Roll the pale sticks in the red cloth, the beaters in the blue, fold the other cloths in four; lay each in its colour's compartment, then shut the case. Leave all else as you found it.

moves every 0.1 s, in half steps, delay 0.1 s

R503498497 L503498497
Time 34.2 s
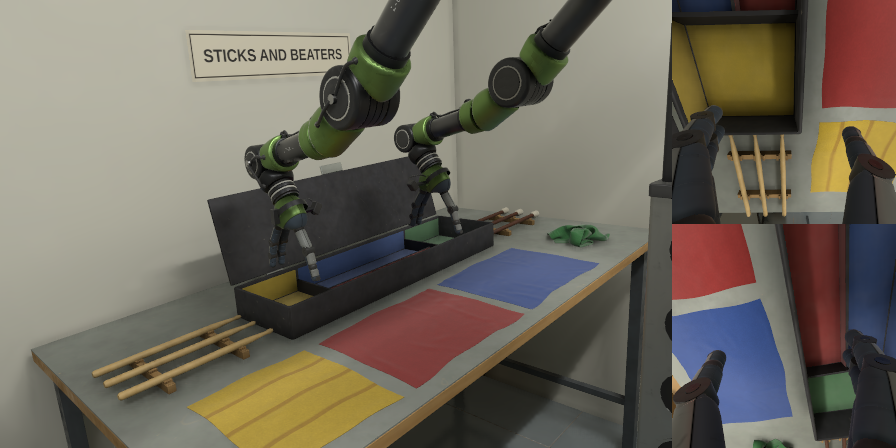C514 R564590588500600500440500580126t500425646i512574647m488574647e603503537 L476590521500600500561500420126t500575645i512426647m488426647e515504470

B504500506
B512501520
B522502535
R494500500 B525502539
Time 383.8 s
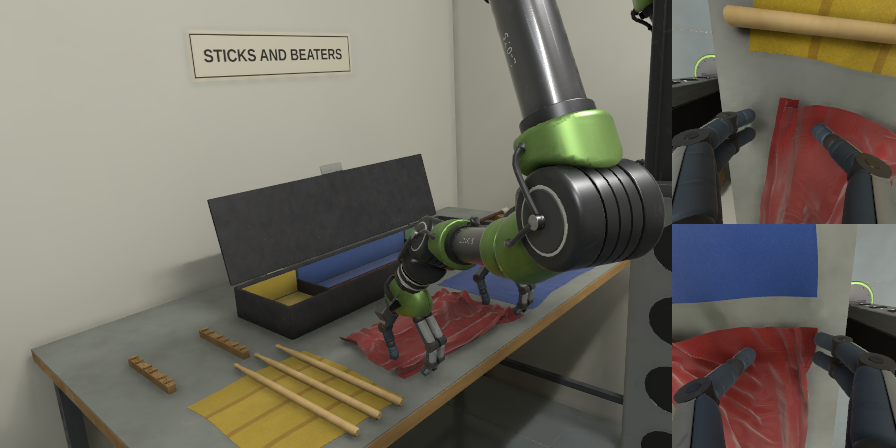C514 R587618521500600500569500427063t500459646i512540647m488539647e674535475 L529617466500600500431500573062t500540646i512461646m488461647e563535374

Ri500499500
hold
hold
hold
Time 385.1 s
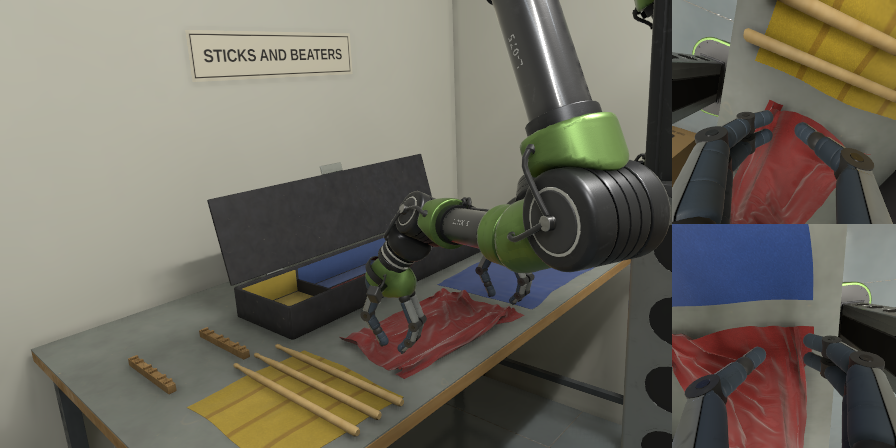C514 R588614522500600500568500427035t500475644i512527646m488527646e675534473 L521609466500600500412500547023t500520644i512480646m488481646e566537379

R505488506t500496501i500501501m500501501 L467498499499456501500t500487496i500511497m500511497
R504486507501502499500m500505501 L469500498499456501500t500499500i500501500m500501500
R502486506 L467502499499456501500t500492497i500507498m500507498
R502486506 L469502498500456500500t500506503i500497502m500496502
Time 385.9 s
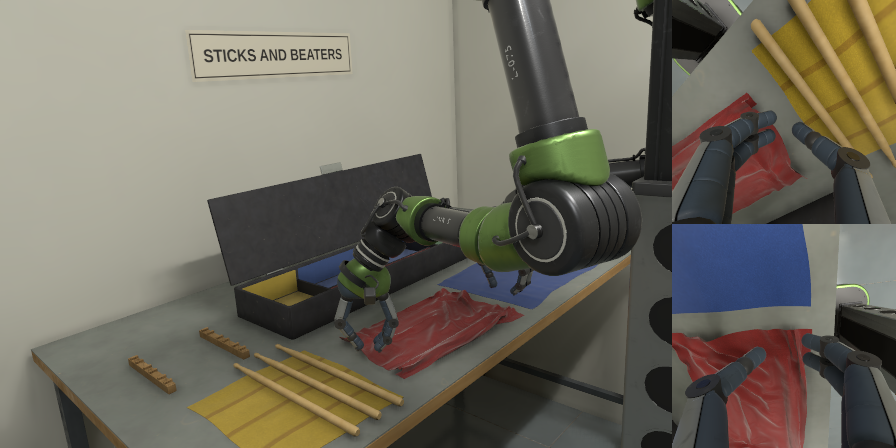C514 R589609524500600500567500426040t500471645i512528647m488528647e674533470 L510609466500600500400500496018t500518645i512483646m488483646e565541390

R504486504 L469500498499456501500
R504488504 L469500498500458500500
R504486504 L469502498500458500500
R505486506 L470502500500456500500
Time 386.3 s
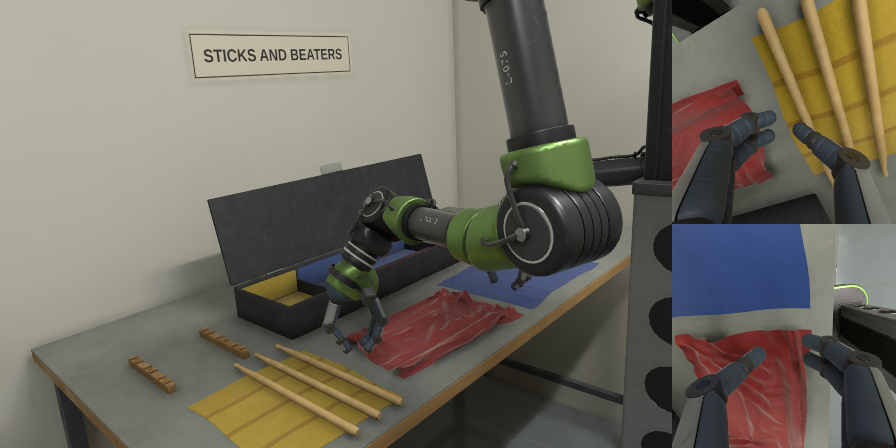C514 R590607525500600500567500425040t500471645i512528647m488528647e674533469 L505609465500600500404500473018t500518646i512483646m488483646e564543395

R505486506 L470504500499456501500
R505488506500502500500 L470506500499456501500
R505488506 L473518497500456500500
R504488504 L476526497500458500500
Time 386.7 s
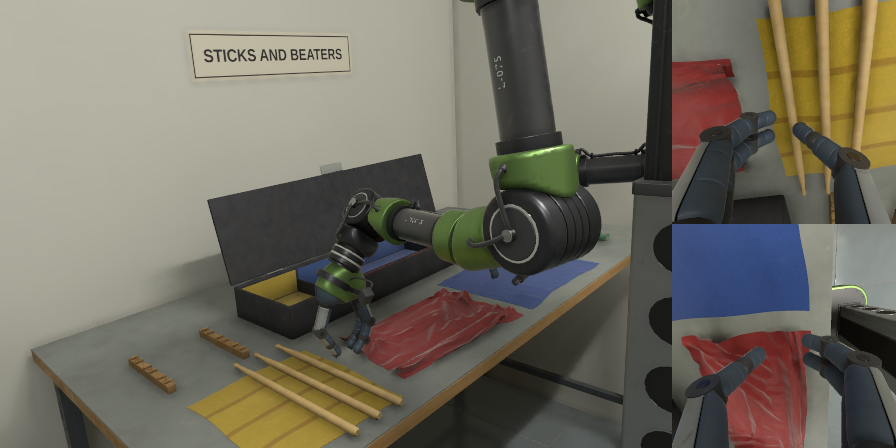C514 R591605526500600500566500425040t500471645i512528647m488528647e674533467 L500610465500600500414500449018t500518646i512483646m488483646e562545401

R504488504 L483532496500464500500
R503490503 L487526498499474501500
L494518500500484500500
hold
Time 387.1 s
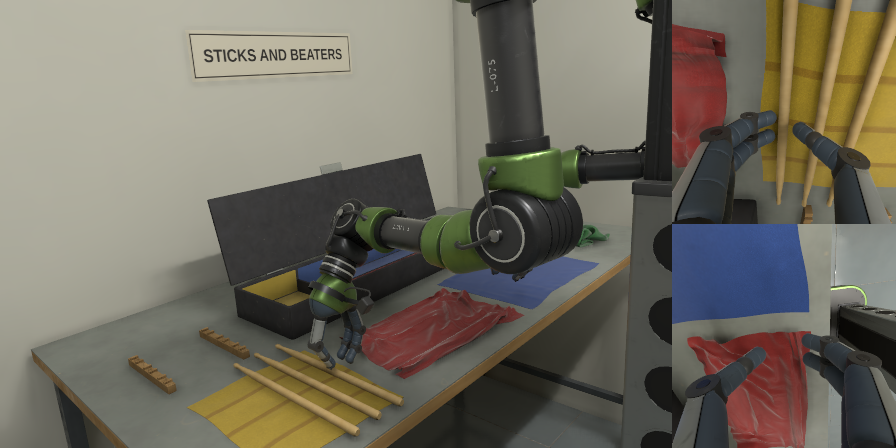C514 R591603527500600500566500425040t500471645i512528647m488528647e673532466 L497615465500600500426500432018t500518646i512483646m488483646e559546407

L501502499500498500500
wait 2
L500504500
L500508500
L501516501
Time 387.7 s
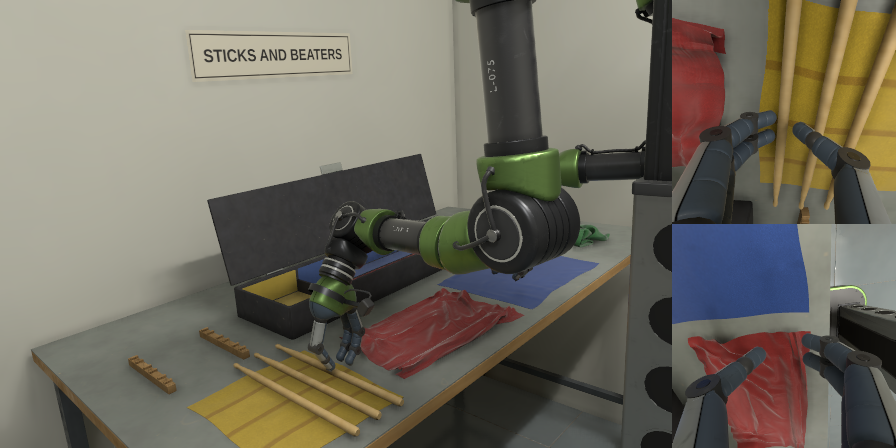C514 R591603527500600500566500425040t500471645i512528647m488528647e673532466 L497616465500600500427500432018t500518646i512483646m488483646e559546408

L503520500
L503520500
L500516500
L500514500
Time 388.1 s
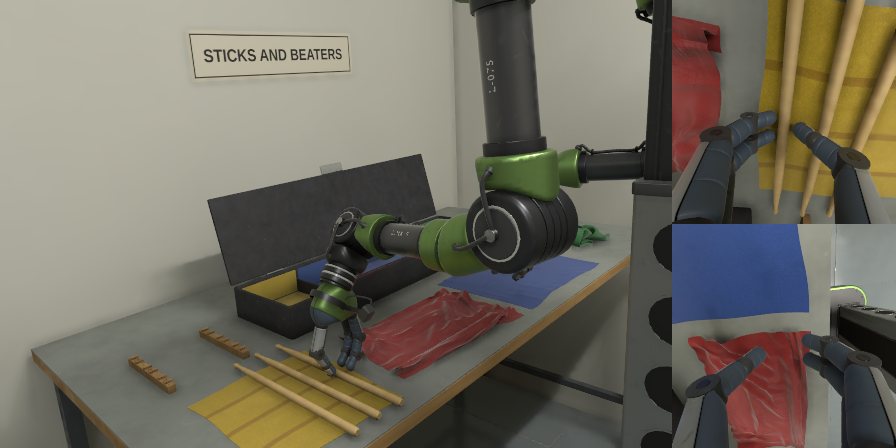C514 R591603527500600500566500425040t500471645i512528647m488528647e673532466 L497619465500600500427500432018t500518646i512483646m488483646e558546408

L500512500
L500510500
L500508500
hold
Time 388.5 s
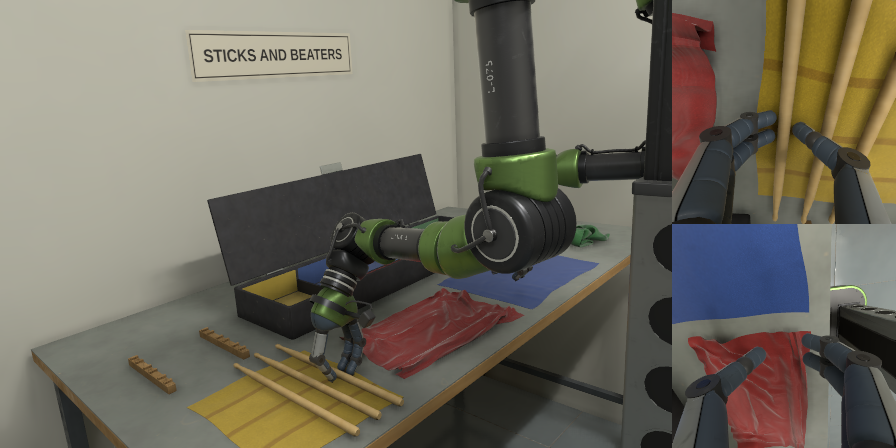C514 R591603527500600500566500425040t500471645i512528647m488528647e673532466 L497621465500600500427500432018t500518646i512483646m488483646e558546408

hold
Li500499500m500499500
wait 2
Lt500495500i500504500m500504500
hold
Lt500495500
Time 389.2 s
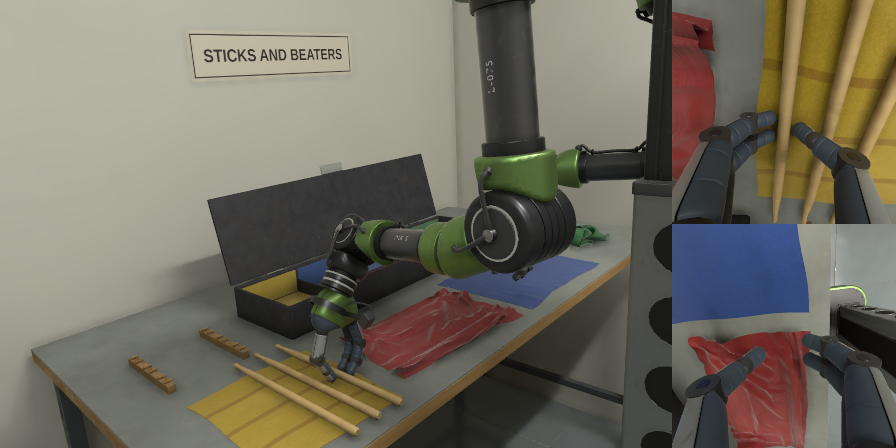C514 R591603527500600500566500425040t500471645i512528647m488528647e673532466 L497622465499600500427499432015t500516645i512484646m488484646e558546408

Li500504500m500504500
Lt500497499i500502500m500502500
Lt500491497i500506498m500506498
Lt500485494i500510496m500511496
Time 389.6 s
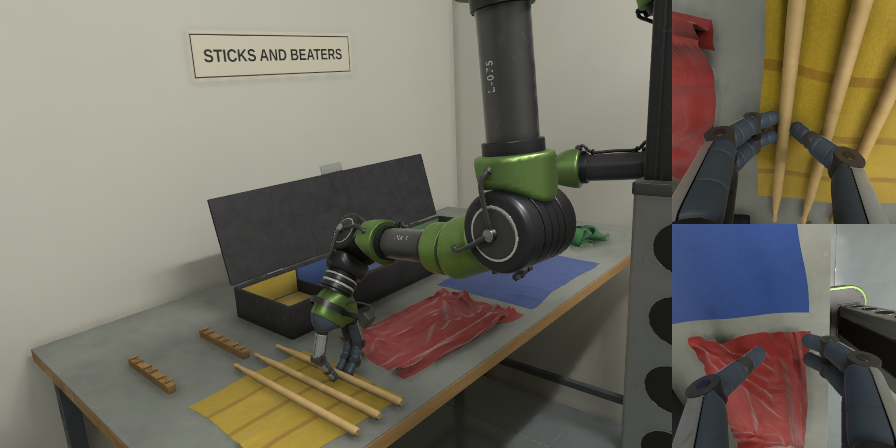C514 R591603527500600500566500425040t500471645i512528647m488528647e673532466 L497621465499600500427499432012t500515646i512486647m488486647e558546408

Lt500484493i500512495m500512495
hold
hold
L501498499i500511496
L501494499
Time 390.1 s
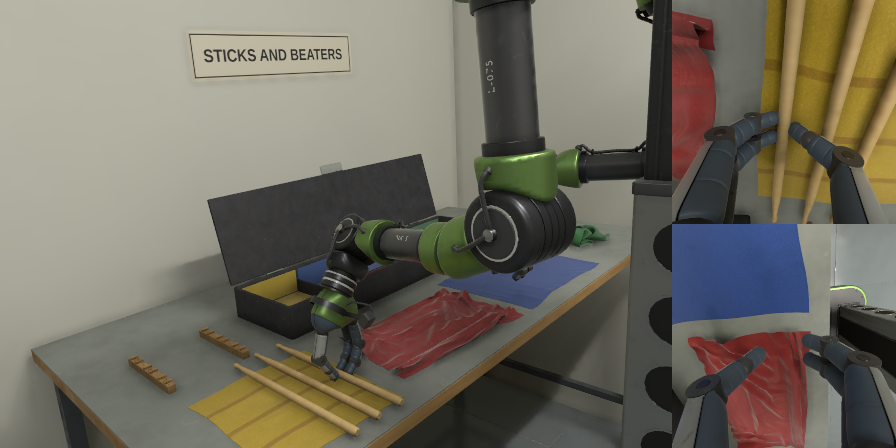C514 R591603527500600500566500425040t500471645i512528647m488528647e673532466 L497622465500600500427500432009t500513645i512487646m488487646e558546408

L501486499500502500500
L503478500500504500500
L508470503500516500500
L517468507500528500500
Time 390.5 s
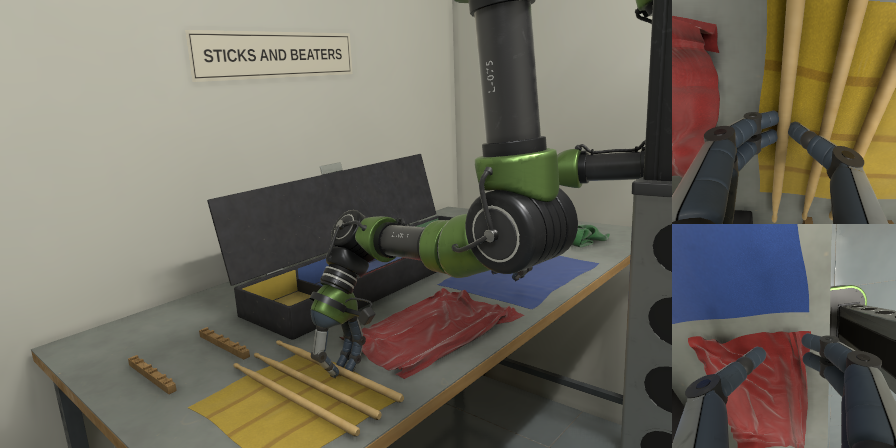C514 R591603527500600500566500425040t500471645i512528647m488528647e673532466 L497619465500600500426500433009t500512645i512487646m488487646e558546408

L525474510500538500500
L528482513500542500500
L532490517500544500500
L533494519500544500500
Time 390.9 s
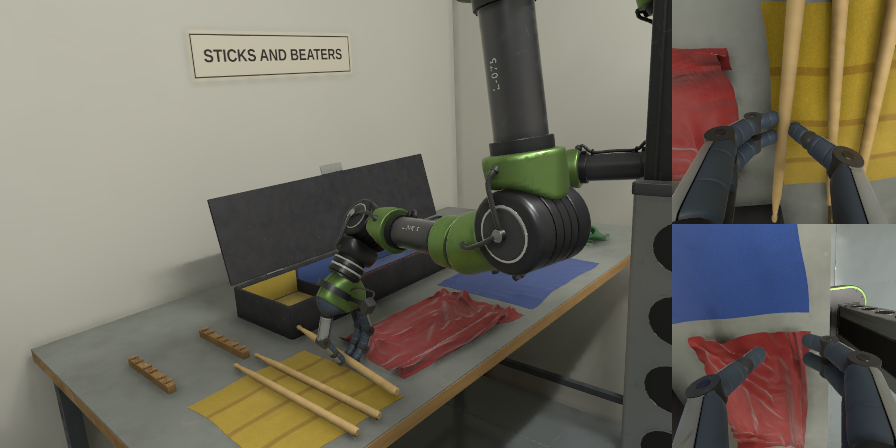C514 R591603527500600500566500425040t500471645i512528647m488528647e673532466 L502615468500600500412500453009t500512645i512487646m488487646e560545403

L536498522500544500500
L536498522500542500500
L536500522500542500500
L534498520501542499500
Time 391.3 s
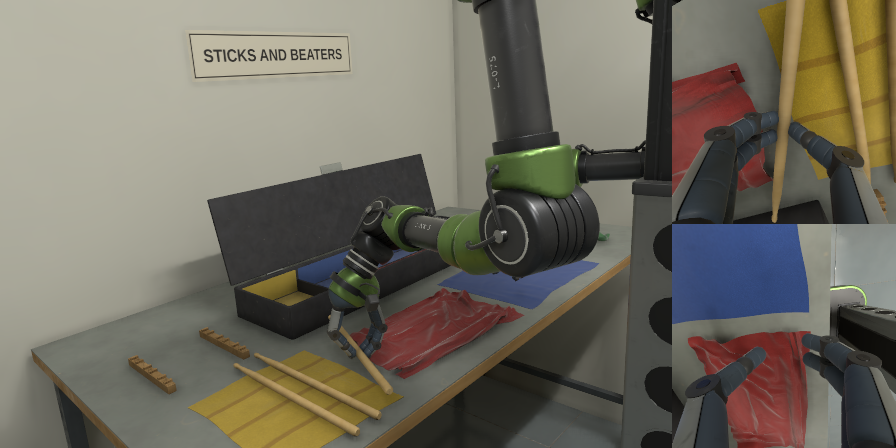C514 R591603527500600500566500425040t500471645i512528647m488528647e673532466 L508615472499600499403499477009t500512645i512487646m488487646e560544398

L536500519501542499500
L536498519501542499500
L536498522500542500500
L536498522500542500500
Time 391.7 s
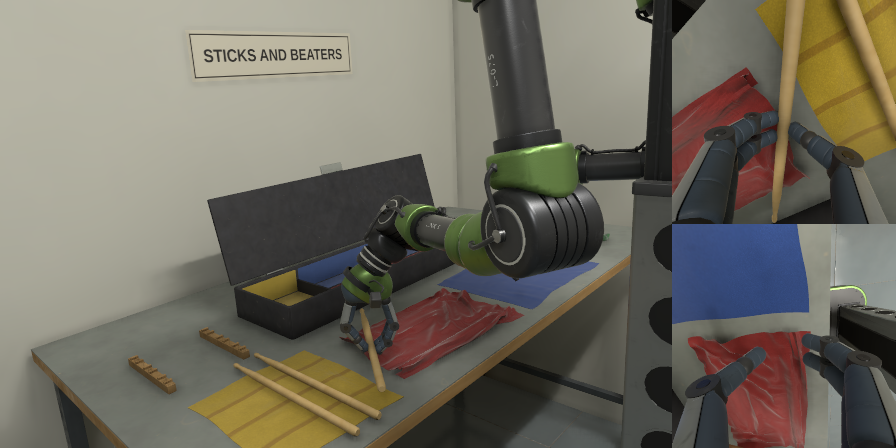C514 R591603527500600500566500425040t500471645i512528647m488528647e673532466 L514614475499600500400499502009t500512645i512487646m488487646e559543395

L536500522500542500500
L536500522501542499500
L536498522501544499500
L536498522501544499500
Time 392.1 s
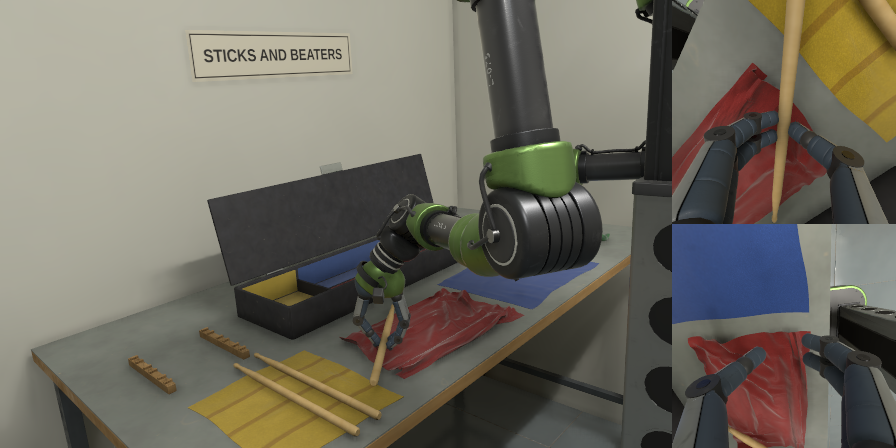C514 R591603527500600500566500425040t500471645i512528647m488528647e673532466 L520614479499600499404500527009t500512645i512487646m488487646e557543392

L536498522501542499500
L537500523500542500500
L544500528500540500500
L550502533500540500500
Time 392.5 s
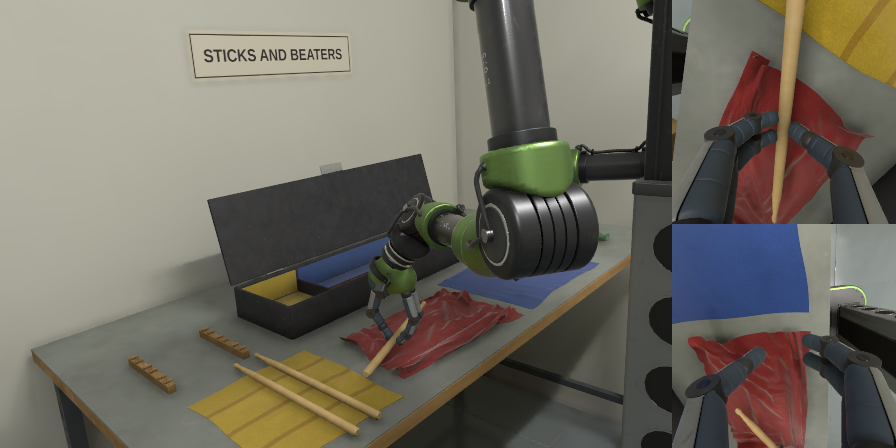C514 R591603527500600500566500425040t500471645i512528647m488528647e673532466 L526614483499600499414500551009t500512645i512487646m488487646e555543391

L554504537501532499500
L557506540501526499500
L556506542501520499500
L556506542499520499500
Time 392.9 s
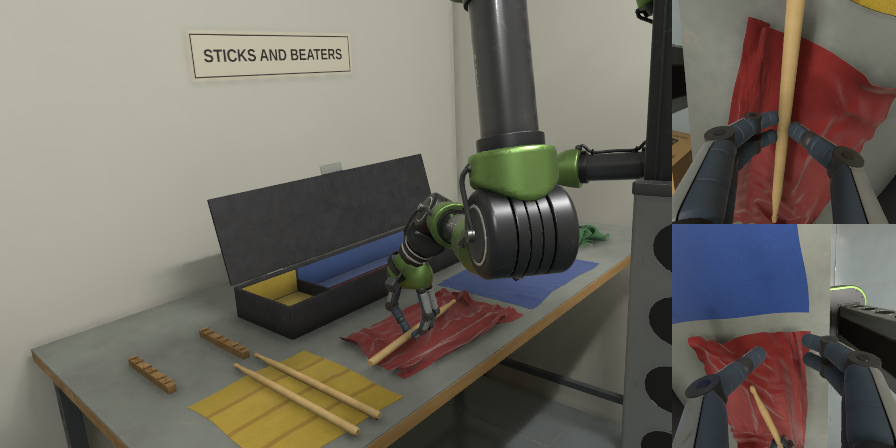C514 R591603527500600500566500425040t500471645i512528647m488528647e673532466 L534615489499600500423499564009t500512645i512487646m488487646e552543393

L554508540499518499500
L553508539500518497500
L543514531501512499500
L530518522
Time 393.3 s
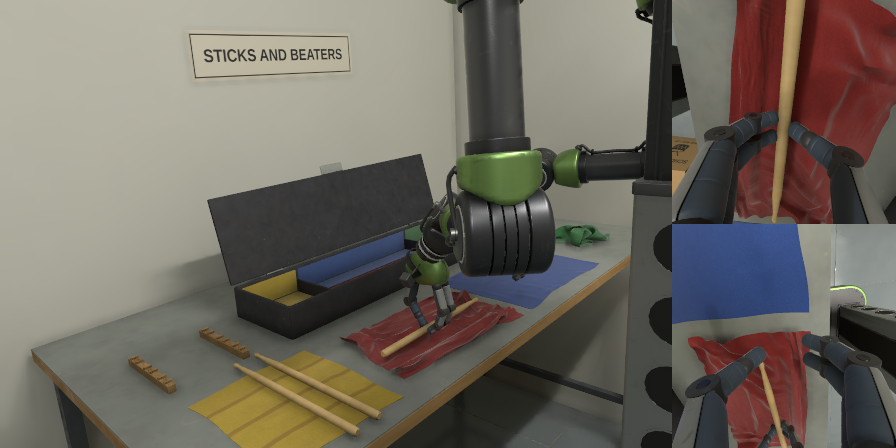C514 R591603527500600500566500425040t500471645i512528647m488528647e673532466 L544617497500600500431500572009t500512645i512487646m488487646e549545400

L516522512
L507522505
L501518501
L501512499
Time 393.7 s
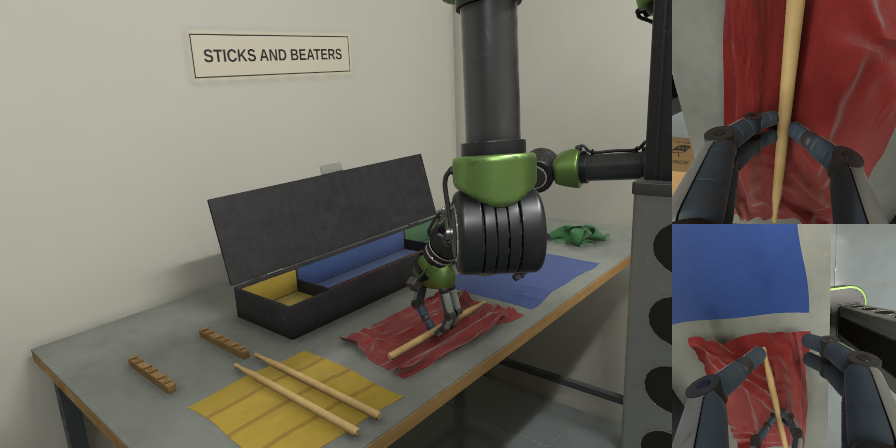C514 R591603527500600500566500425040t500471645i512528647m488528647e673532466 L546621498500600500431500573009t500512645i512487646m488487646e549545402

L500506500
L500502500500502500500
hold
hold
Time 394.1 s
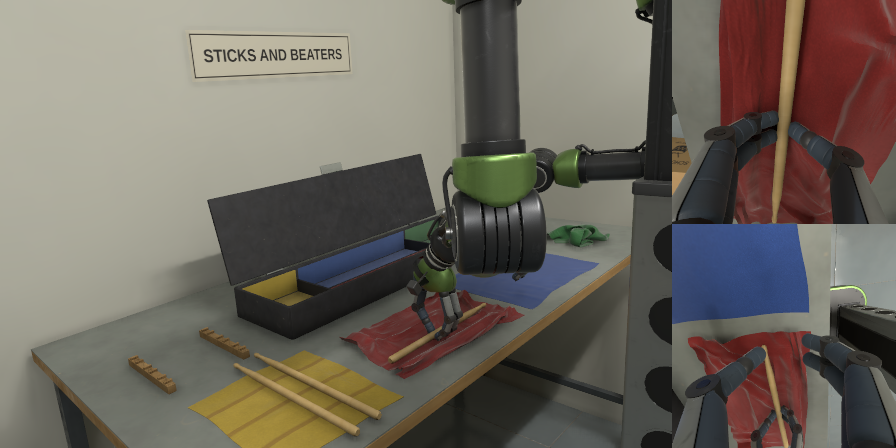C514 R591603527500600500566500425040t500471645i512528647m488528647e673532466 L546621498500600500432500573009t500512645i512487646m488487646e549545402

hold
L500500497t500488494i500510496m500510496
Lt500495497i500504498m500504498
Lt500503500i500498500m500498500
Lt500506501i500496500m500496500
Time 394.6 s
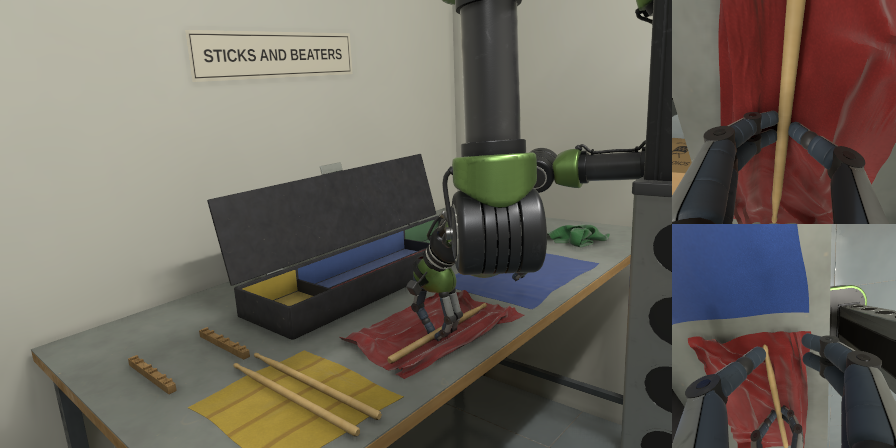C514 R591603527500600500566500425040t500471645i512528647m488528647e673532466 L546622498500600500432500573010t500513645i512486646m488486646e549545402

Lt500506501m500496500
hold
Lt500502500m500499500
hold
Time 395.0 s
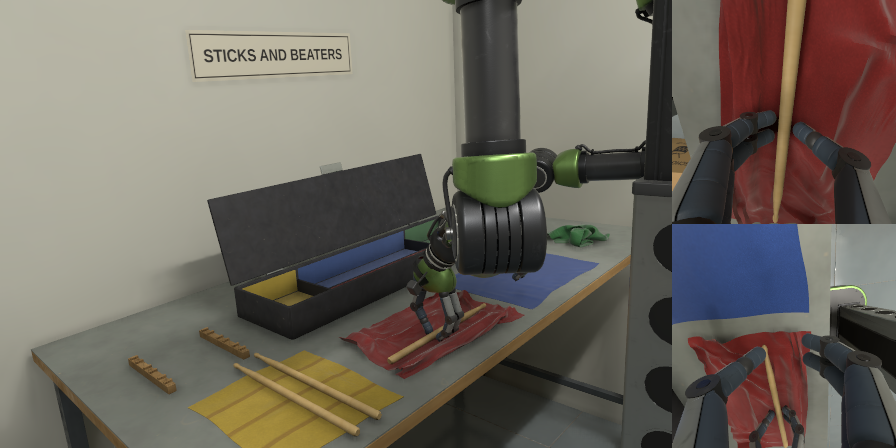C514 R591603527500600500566500425040t500471645i512528647m488528647e673532466 L546621498500600500432500573020t500519646i512483646m488482646e549545402

hold
L500500500t500499500
L500494500
L500484500
L500476500
L501472499
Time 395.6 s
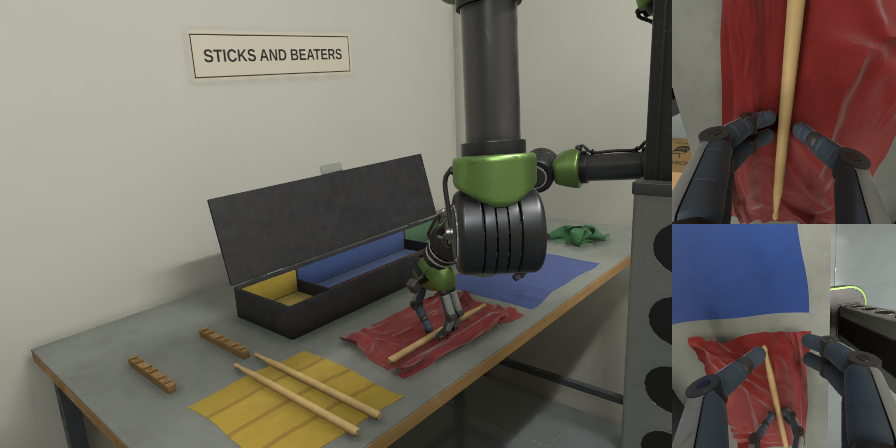C514 R591603527500600500566500425040t500471645i512528647m488528647e673532466 L546619498500600500432500573019t500518645i512482646m488482646e549545402

L501476499
hold
hold
hold
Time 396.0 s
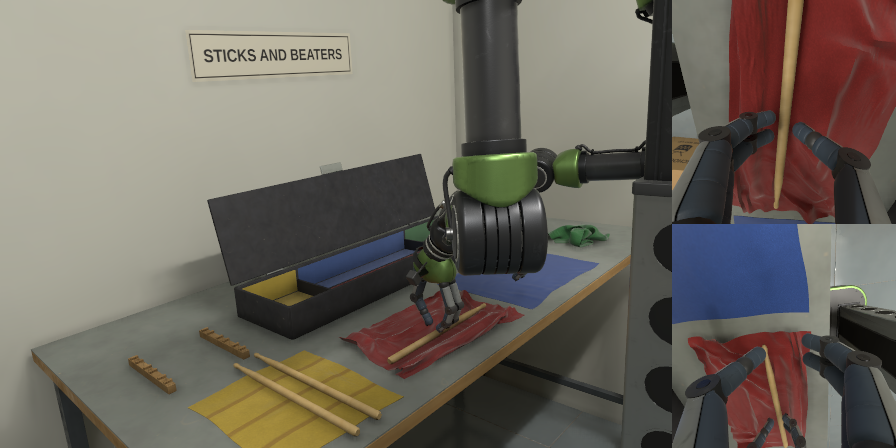C514 R591603527500600500566500425040t500471645i512528647m488528647e673532466 L547617498500600500432500573019t500518645i512482646m488482646e549545401

L488490492500496500500
L477478483500490500500
L458466468500482500500
L446462460500474500500
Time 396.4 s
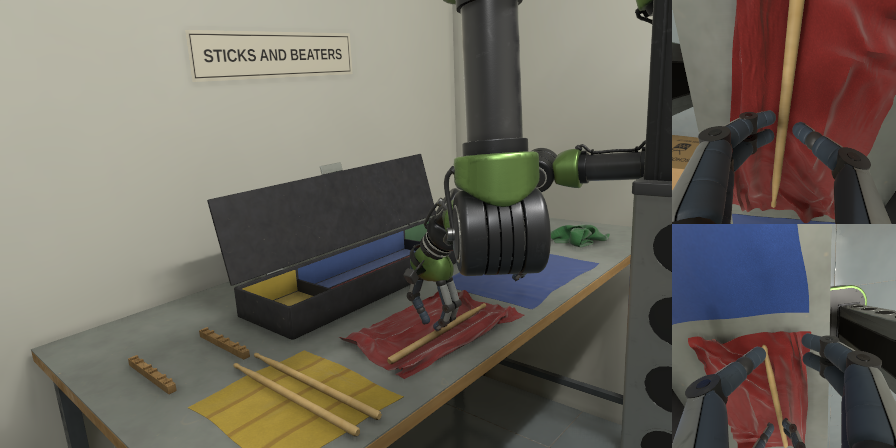C514 R591603527500600500566500425040t500471645i512528647m488528647e673532466 L543614496500600500429500570019t500518645i512482646m488482646e549545399

L439470455500466500500
L442484458500460500500
L444494458499458501500
L447498461499456501500
